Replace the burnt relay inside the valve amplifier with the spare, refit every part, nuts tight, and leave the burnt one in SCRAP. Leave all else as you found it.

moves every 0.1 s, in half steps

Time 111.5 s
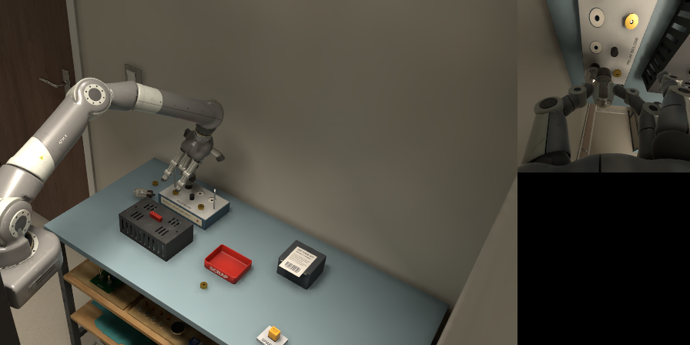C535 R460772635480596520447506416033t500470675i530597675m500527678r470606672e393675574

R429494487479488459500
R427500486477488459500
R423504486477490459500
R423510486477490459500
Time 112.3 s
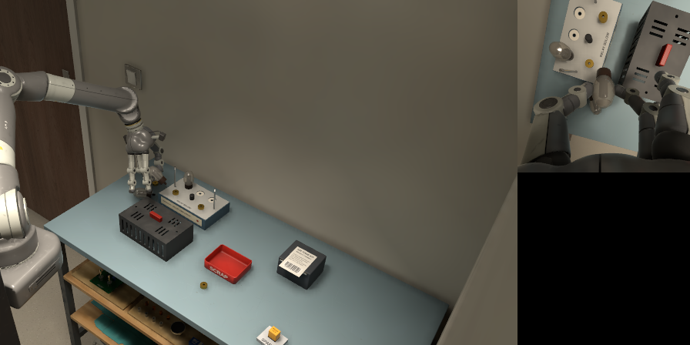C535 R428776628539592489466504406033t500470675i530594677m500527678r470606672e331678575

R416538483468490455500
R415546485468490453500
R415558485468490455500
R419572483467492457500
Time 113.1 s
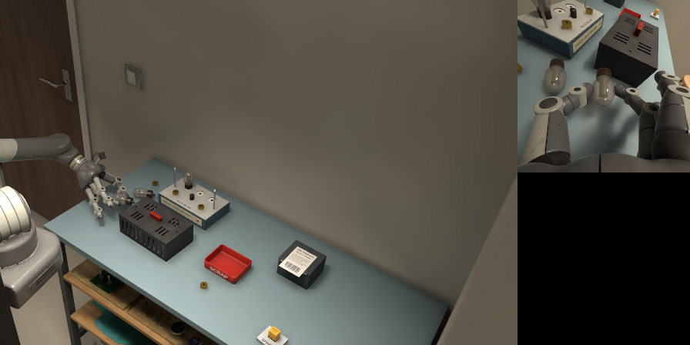C535 R399803622581549467473481405033t500470675i530594677m500527678r470606672e299731565

R502540498m500475491e510534501
R502524498t500513496i500499500m500479493r500501499
R500510500t500508498m500486496
hold
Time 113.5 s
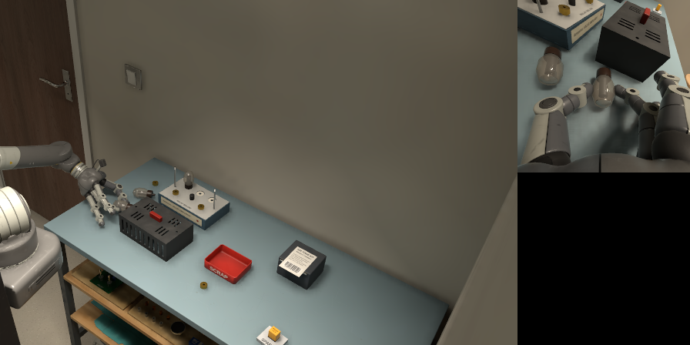C535 R399809622581549467473481406034t500469676i530593677m500527678r470604673e301736565

R500500500i500501500
Rr500505497
Rt500506498m500490497r500504498
Rt500501500i500499500m500498500r500501500
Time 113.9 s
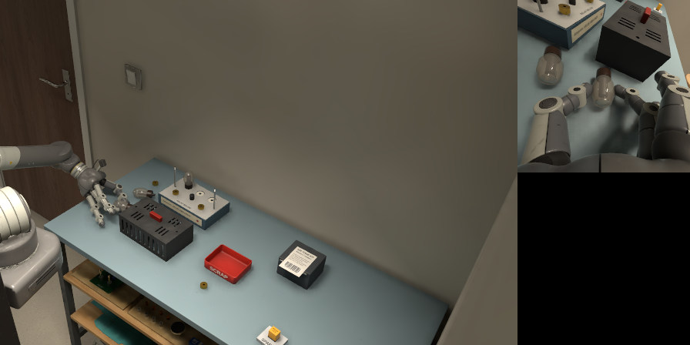C535 R399809622581549467473481406035t500469676i530595677m500527678r470605672e301735565

Rt500499500m500501500r500498501
Rt500498500m500502500
Rt500497500m500503500
Rt500494500i500504498m500506500r500505497
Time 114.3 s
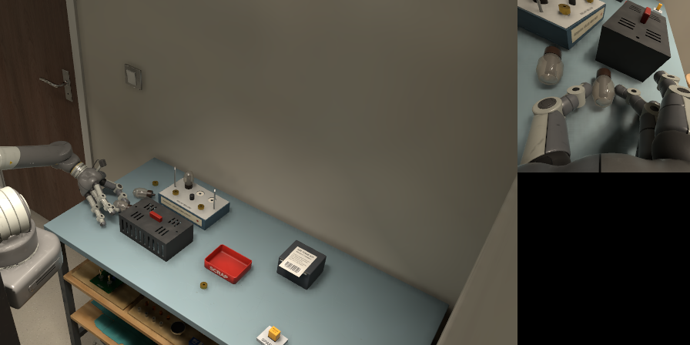C535 R399809622581549467473481406040t500467676i530593677m500530679r470600675e301735565

Rt500492500i500516492m500507500r500508495
Rt500492500i500517491m500505499r500514491
Rt500493500i500520488r500517487
Rt500494500i500515489r500513490
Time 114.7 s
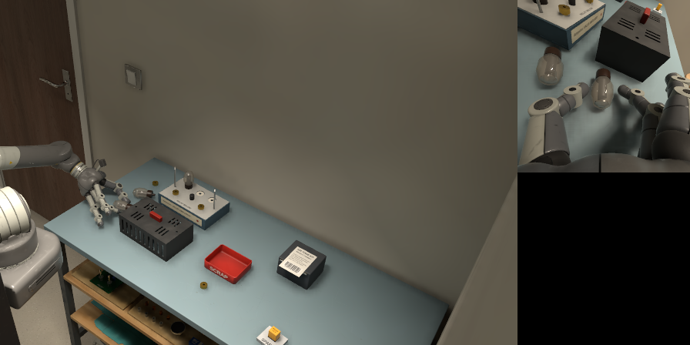C535 R399809622581549467473481406052t500461676i530612667m500536678r470611668e301735565

R500496500i500512491
R500476500i500507494
R502450500t500501500r500507495
R506420503501502504500t500504500i500501499
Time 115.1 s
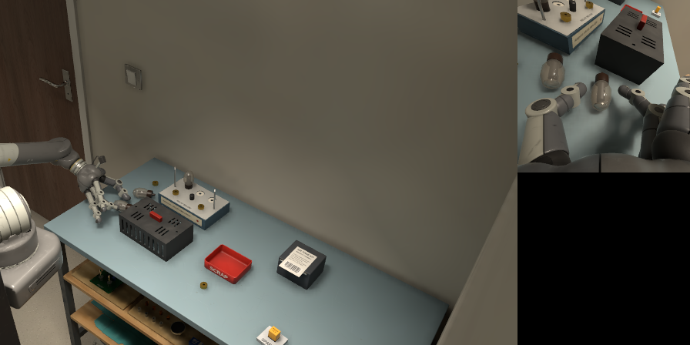C535 R399804622581549467473481405056t500457676i530622659m500536678r470614666e299732564

R517402506507502511500i500503497
R540402515519504523500i500504496r500505496
R560416520528506534500t500502500r500505496
R570434523531508538500i500504496r500505496
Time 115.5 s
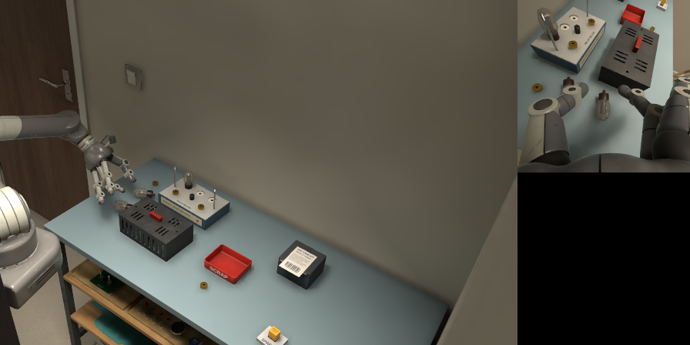C535 R407784625570566473473489404052t500461676i530622660m500536678r470620661e302709568

R570452523531510540500r500505495
R569462525531510542500
R569468525529510542500
R572472524529510542500r500501499
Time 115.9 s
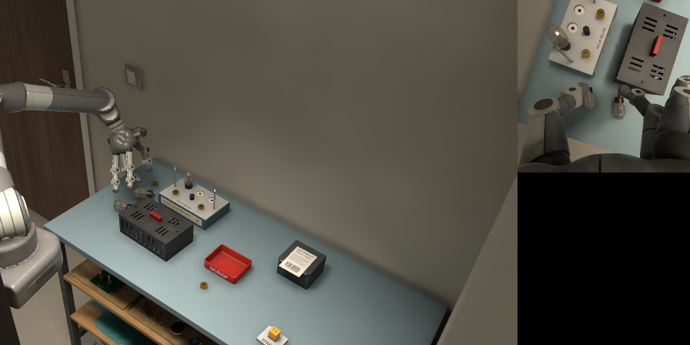C535 R421776631544588485467501406052t500461676i530622660m500536678r470624657e323685575

R570476523529510542500
R569482525529512542500
R570486523527512544500
R568490523525510544500e640484506
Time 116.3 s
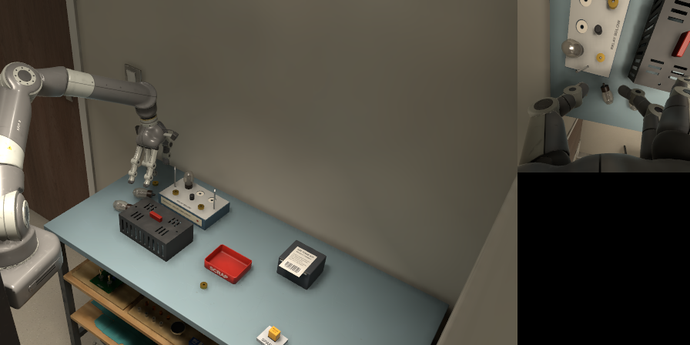C535 R436772636514599502457508410052t500461676i530622660m500536678r470625657e353672578

R568494523523510543500e639504502
R563500524522510545500e644518497
R564506522522512545500
R564514521521512543500
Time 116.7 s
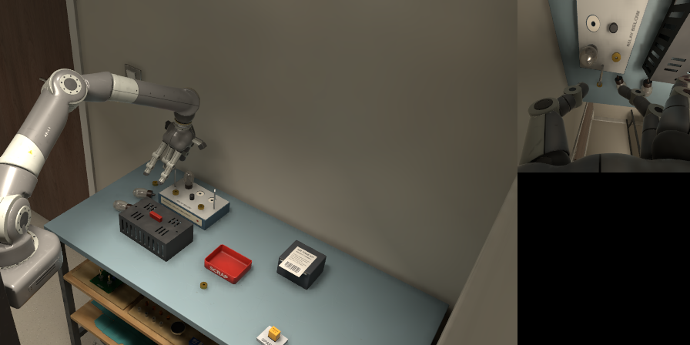C535 R450771642482597518447506415052t500461676i530622660m500536678r470625657e383676577

R562520522519510543500
R546528516514506534500
R529534508509504523500
R509524505507502511500
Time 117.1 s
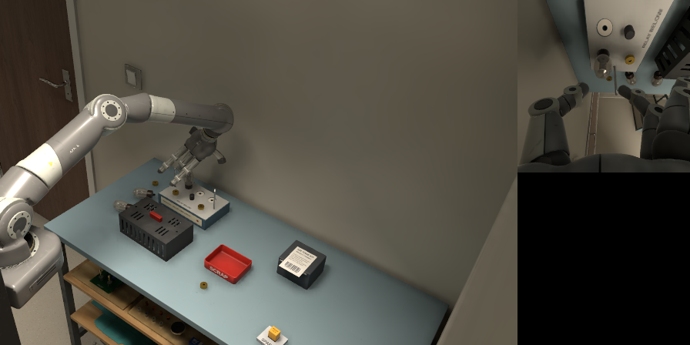C535 R460775646461588528442500419052t500461676i530622660m500536678r470625657e408690573

hold
hold
hold
hold
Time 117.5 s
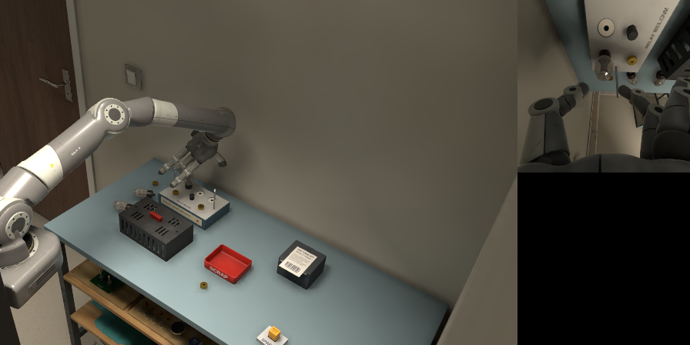C535 R460777646460587529441500419052t500461676i530622660m500536678r470625657e409691573

hold
hold
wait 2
R498518500
R498538500500500502500
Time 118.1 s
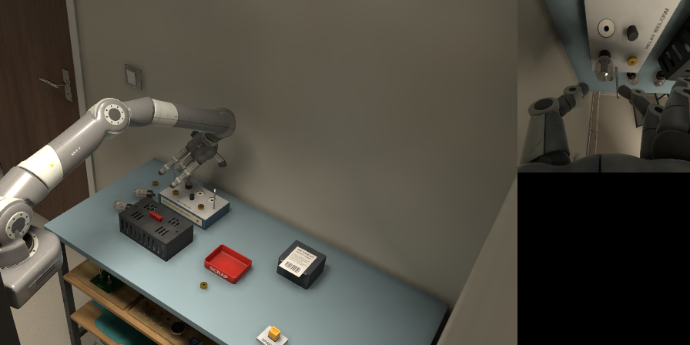C535 R460778646460587529441500419052t500461676i530622660m500536678r470625657e409691573

R500552500
R502554500
R500544500
R500528500
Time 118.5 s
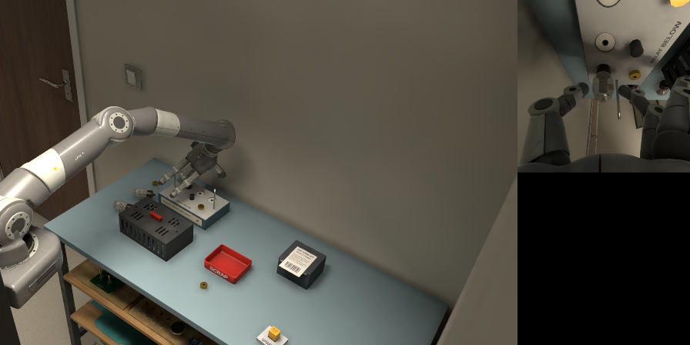C535 R460789646459586529442499419052t500461676i530622660m500536678r470625657e411698573

R498512500
hold
hold
R500500500
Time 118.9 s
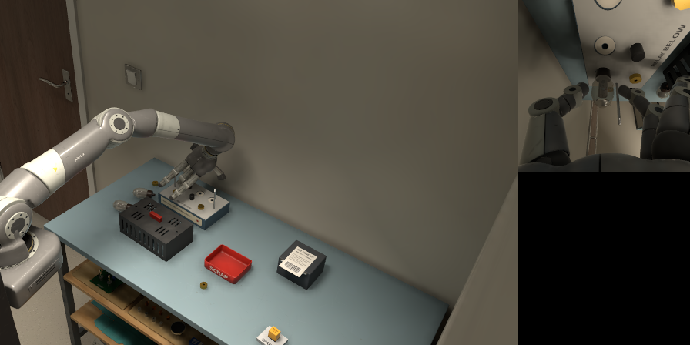C535 R460791646459586529441500419052t500461676i530622660m500536678r470625657e411699574

Rt500504500i500503497m500496500
Rt500512500m500488500
hold
Rt500501500m500499500
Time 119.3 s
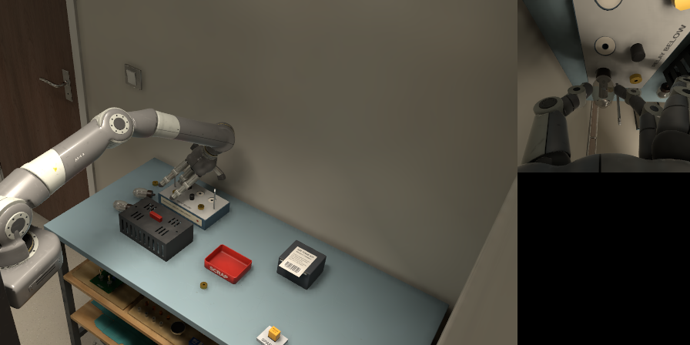C535 R460791646459586529441500419037t500468676i530621660m500529678r470625657e411699574

Rt500504498i500502498m500494497r500498502
R500500500t500511496i500499501m500482493r500494505
Rt500518494i500495504m500473490r500493506
Ri500493505m500475491r500492506
R500496500t500519494i500492506m500474490r500492506
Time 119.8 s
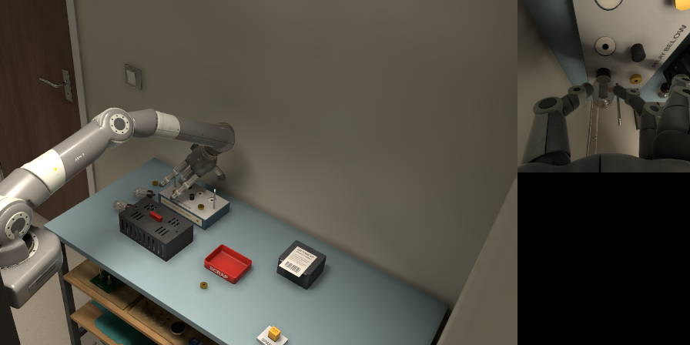C535 R460791646459586529441500419034t500469675i530615665m500527677r470618663e411699574

R500488500i500492505m500474491r500492506
R500478500i500492505r500492505
R500464500i500493504m500473490r500492505
R500450500i500493504r500492505
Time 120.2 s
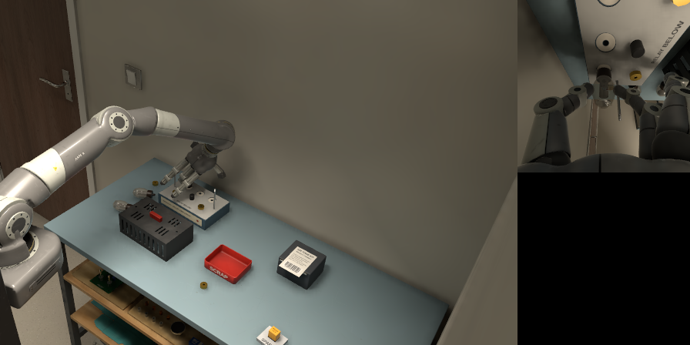C535 R460787646459586529441500419034t500470675i530606671m500527677r470608669e410696573

R501430496i500493504r500492505
R497410496498500498500r500492504
R473398488494498485500
R450406479489494474500i500498501r500495502
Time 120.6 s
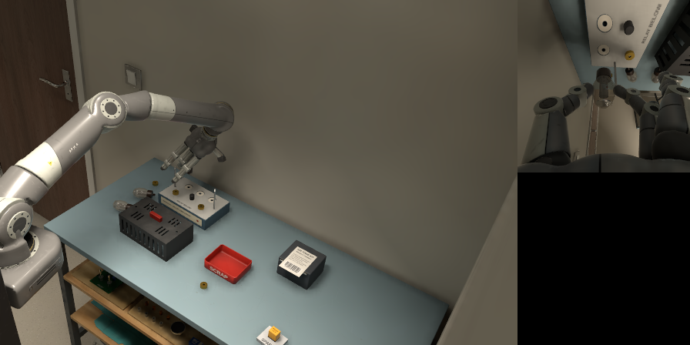C535 R458769645463589528442502419034t500470675i530599675m500527677r470598675e403682573

R431438475486490468500
R430476469483490463500
R428498466481490461500
R426510468479490461500
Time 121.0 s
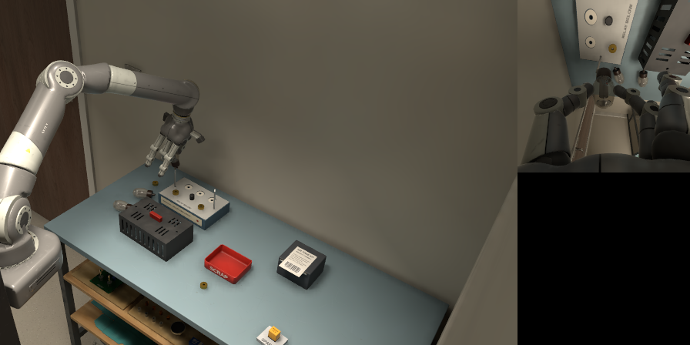C535 R444761638486598517448508415034t500470675i530598675m500527677r470596676e375665573

R426518468479490461500
R426526468479488461500
R426532466477488461500
R422540466475490460500
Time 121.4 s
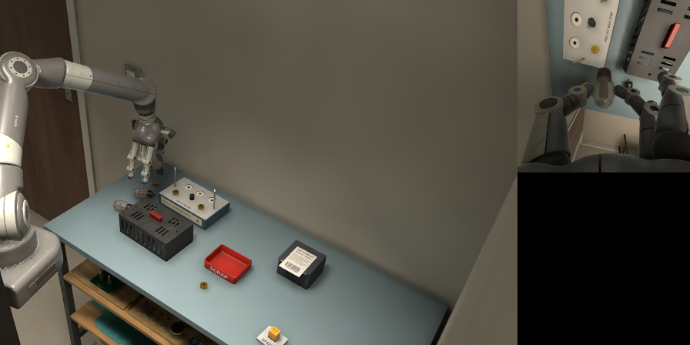C535 R428766631514599503458509410034t500470675i530598675m500527677r470596676e345663572

R418546465473490458500
R414554462471488458500
R410562460470488456500
R410568460468490453500
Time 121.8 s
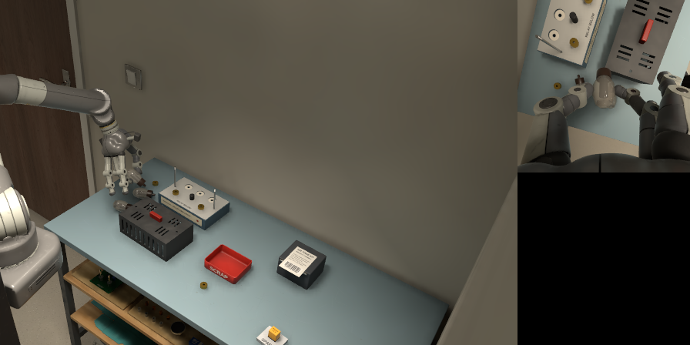C535 R410777622544589487467502405034t500470675i530598675m500527677r470596676e314679568

R410574460468490453500
R412580460468490455500
R413588458467492459500
R420592461467494461500
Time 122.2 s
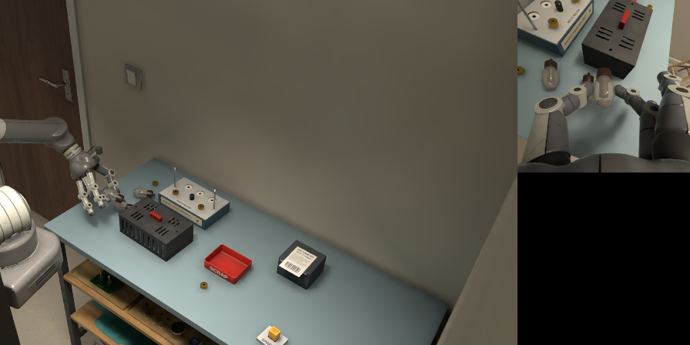C535 R391793613571565473473489404034t500470675i530598675m500527677r470596676e290711557

R441584472476496471500e473634460
R466566483486498484500e488610466
R487544490493500493500e500572482
R498526498e505538495
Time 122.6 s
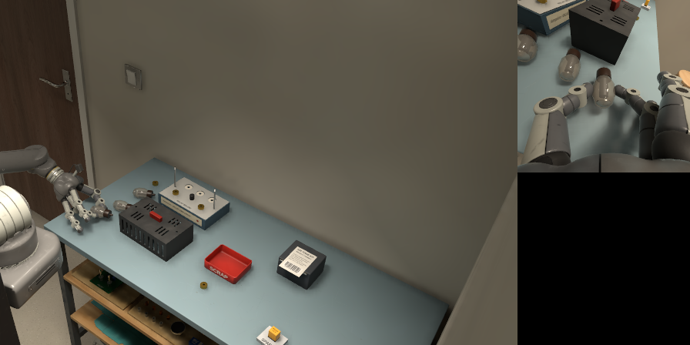C535 R383808609581548467473482406034t500470675i530598675m500527677r470596676e286735550

R500514500500500502500e502514498
Re500506498
hold
hold
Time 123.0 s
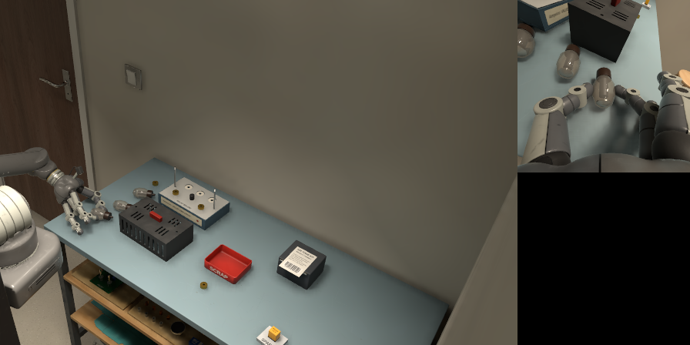C535 R382809609581549467473481406034t500470675i530598675m500527677r470596676e287738549

Rt500513496i500499500m500479493
Rt500504499m500493498
Rt500499500i500501500m500501500
Rt500498500i500501500m500502500
Rt500497500m500503500
Rt500497500m500503500
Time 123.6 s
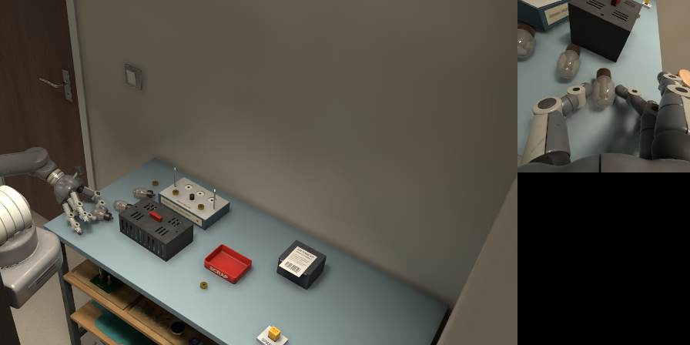C535 R382809609581549467473481406039t500468675i530599675m500530678r470596676e287737549

Rt500497500
Ri500501499r500502499
R500496500t500499500i500503498r500504498
R500480500
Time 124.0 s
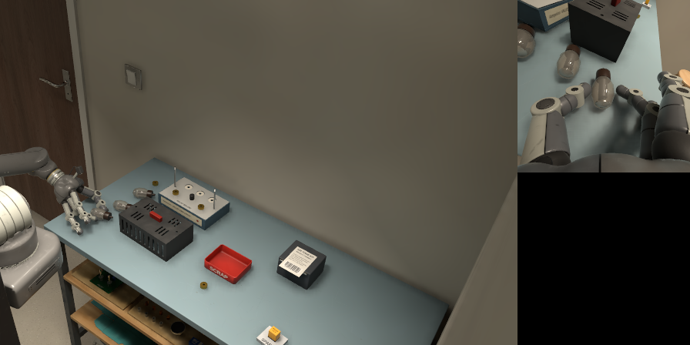C535 R382809609581549467473481406044t500465675i530599675m500532678r470597675e287737549

R502458500t500499500i500511494m500501500r500512494
R506426501500500502500i500516490r500515491
R514402504497498506500i500515490r500516490
R533392512496494518500t500499500i500512491m500501500r500515489
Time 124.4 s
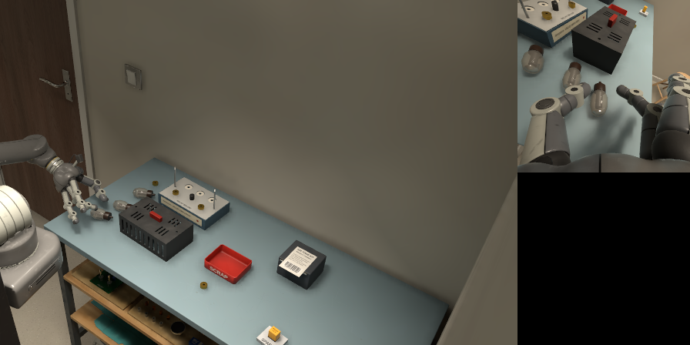C535 R384794609580551468474480405045t500465675i530614666m500533678r470612667e284727549

R558398522492490529500i500509492r500511491
R581414529491486539500i500506494r500507494
R595434533492482545500i500504496r500504497
R600454535494478548500
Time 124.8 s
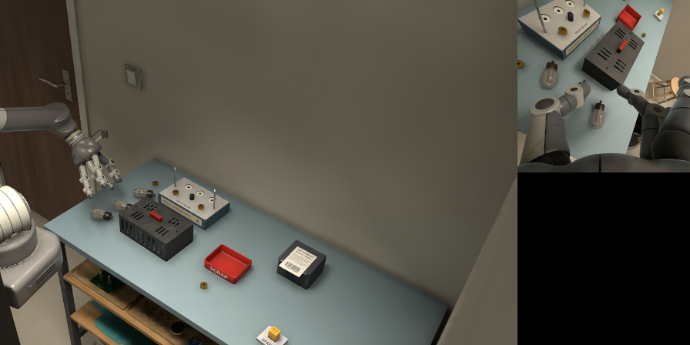C535 R399776615566570471492469405046t500464675i530623658m500534678r470624657e296699561

R600470535496474548500
R602484538500472548500e632410554
R606494538502472549500e636448552
R604506538504470547500e637478550
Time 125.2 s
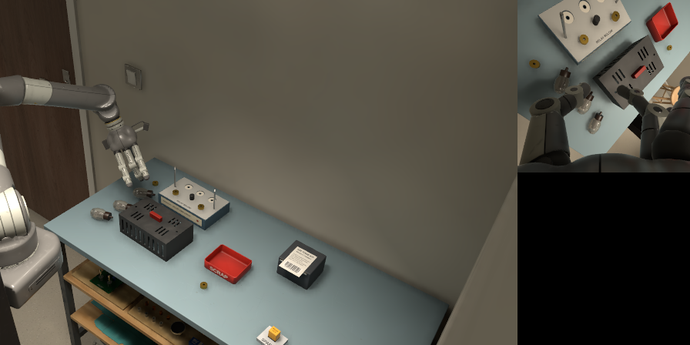C535 R421772624541589480522469408046t500464675i530624657m500534678r470625657e324679574

R600516537506470545500e639496545
R596526535508470543500e638516538
R595538533511470542500e643538535
R575546528510476534500e626540523
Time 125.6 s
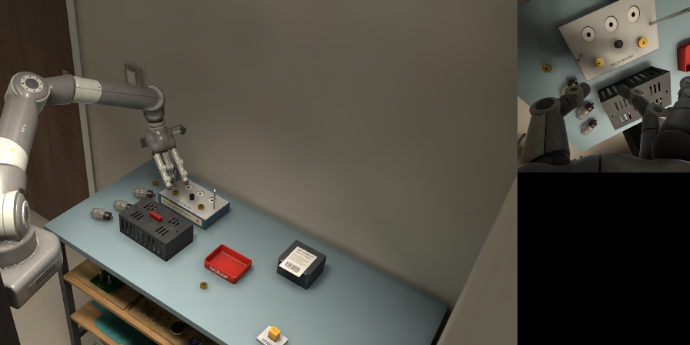C535 R442777631514599490551484415046t500464675i530624657m500534678r470625657e355683583

R546546518507484521500e588524508
R517532508507492511500
R502516502
R498506502
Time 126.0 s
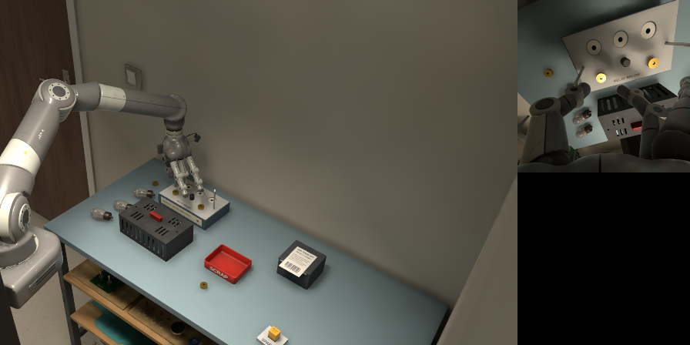C535 R449783634504600494558493419046t500464675i530624657m500534678r470625657e368686584

hold
R498502500
hold
hold
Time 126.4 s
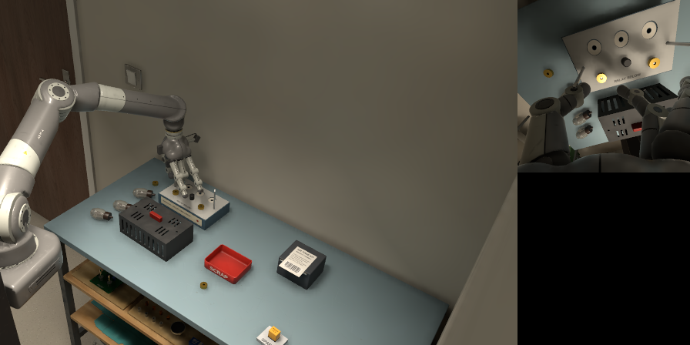C535 R449784634504600494558493419046t500464675i530624657m500534678r470624657e368687584

R498500500
hold
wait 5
R500518500t500504500m500496500
R502536500
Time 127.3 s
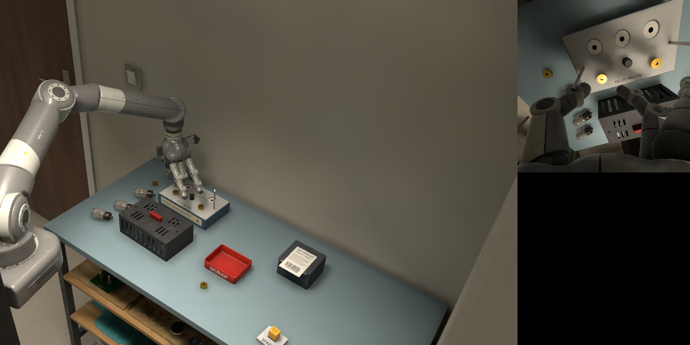C535 R448787634504600494558493419043t500466675i530624657m500532678r470624657e368687584

R502546502m500496500
R502546500t500504500m500496500
R500538498t500504500m500496500
R500526500500500500500t500501500m500498500
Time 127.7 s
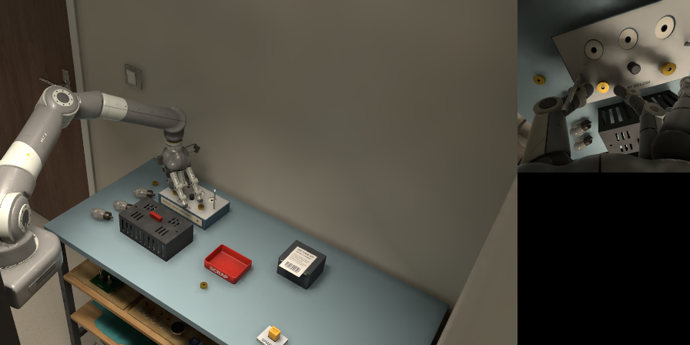C535 R449795634504600494558493419034t500470675i530624657m500527678r470624657e369692585

R500512500t500506498i500497503m500489497r500498502
Rt500502500i500500501m500497499r500500499
Rt500508498i500496504m500488496r500498502
Rt500514496i500492506m500480493r500495504
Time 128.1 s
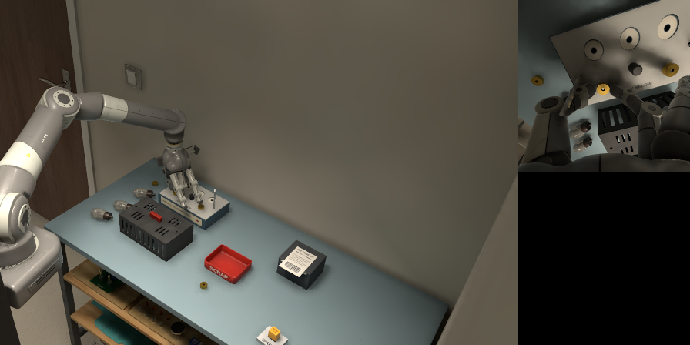C535 R449796634504600494558493419019t500475674i530622660m500518675r470621660e370693586

R500500500t500498501i500502498m500505502r500504496
Rm500511504r500504496
Rt500499501i500505496m500501502r500503497
Rt500503500i500496503m500493499r500496504
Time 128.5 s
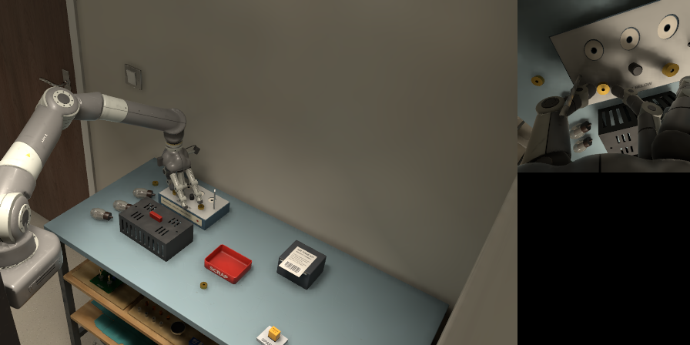C535 R449796634504600494558493419024t500475675i530624658m500521677r470623658e370693586

Rt500504499i500493506m500490497r500493506
Rt500505499i500492506m500492497r500492506
Rt500506499i500492506m500491497
Ri500492506m500491497r500499501
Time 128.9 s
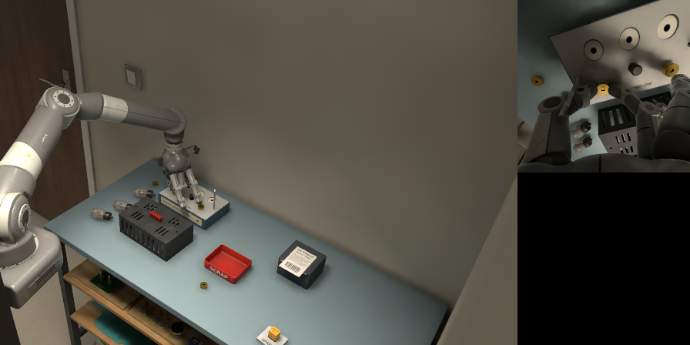C535 R449796634504600494558493419017t500477675i530614665m500518676r470611668e370693586

R500500502500482500500t500506499i500492505m500490497r500502499
R500500500500450500500t500507498i500492505m500488496r500501499
R500500500500422500500t500508498i500492505m500487496
R500500500500402500500t500509497i500492505m500486495r500497502e508464489
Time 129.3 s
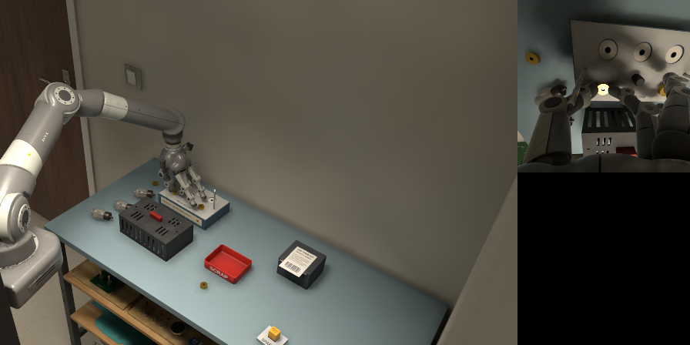C535 R449796634506600496587493452016t500478675i530604672m500518677r470611668e371689584

R500500500500394500500i500493504m500485495r500494504
R500502500500392500500t500510497r500494504
R500502500500390500500i500496502
R500500498500390500500
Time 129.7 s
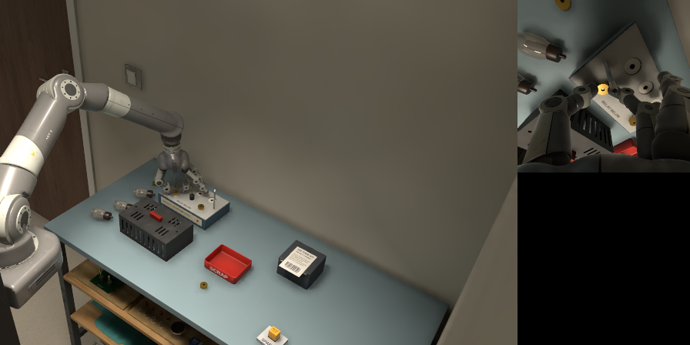C535 R449796634507600502594493533016t500478675i530598675m500517677r470606672e375680581

R500502500500390500500
R502502500500392500500i500498501m500485494r500498501e543472477
R502502500500400500500
R502502500500414500500
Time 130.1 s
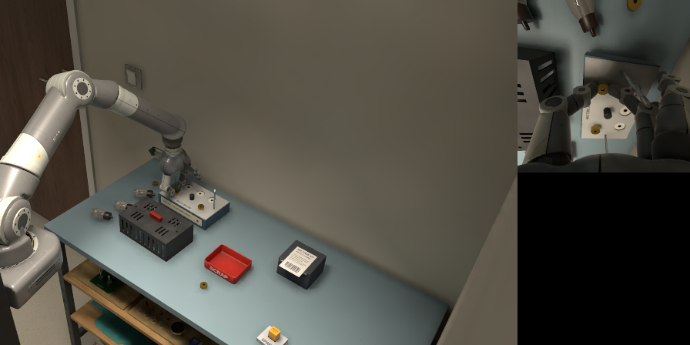C535 R449796634504600507543493590016t500478675i530596676m500517677r470603673e385672575

R502502500500440502500i500499500r500498501
R502502500500474502500
R502502500500494500500
Ri500499500m500486495r500498501
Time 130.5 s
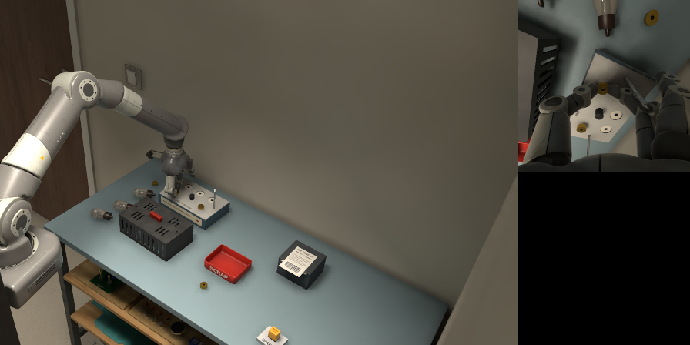C535 R449796634502600507524493597016t500478675i530595676m500517677r470602673e389671573

hold
R502502500500504500500t500505498m500493497r500499500
R500500500500508500500t500499500i500501500m500499500r500501499
R500500500500526500500t500498500m500501500
